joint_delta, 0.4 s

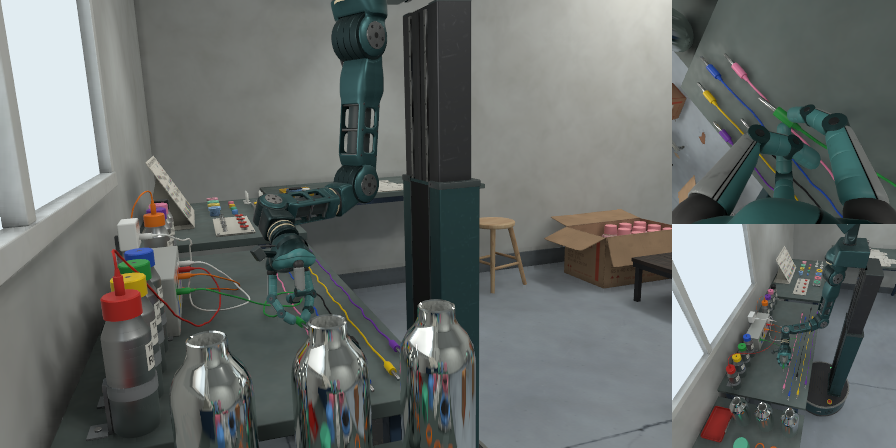R joints -28 -1 92 64 -74 94, 322 299 69, -1 43 -90, 20 -88 -43, 22, tips 0 30 107, 12 7 151, -12 7 152. Torso joints 763. Base. Camera 497 1277 447, -25 -95 -20, -96 26 -5

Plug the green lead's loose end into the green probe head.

R464541662352382420485t500500500i486493492m515492491
